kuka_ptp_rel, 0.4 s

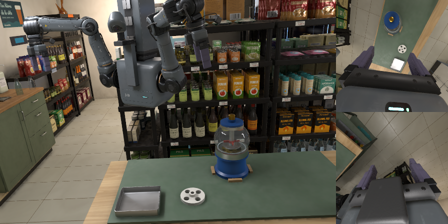R joints 167 -2 146 81 84 81 -129, 429 -345 509, 0 0 -100, 0 -100 0, 94. L joints 161 -4 129 78 -34 98 45, 330 546 549, -20 9 -98, 77 63 -10, 94. Torso joints 755. Base. Camera 1256 967 716, -79 -51 -34, -52 85 -7

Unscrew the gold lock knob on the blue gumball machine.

R: PTP_REL {A1 0.03, A2 0.08, A3 0.10, A4 -0.04, A5 -0.01, A6 0.10, A7 0.07}
L: PTP_REL {A1 -1.09, A2 1.59, A3 -6.90, A4 5.33, A5 16.53, A6 -7.39, A7 -27.21}
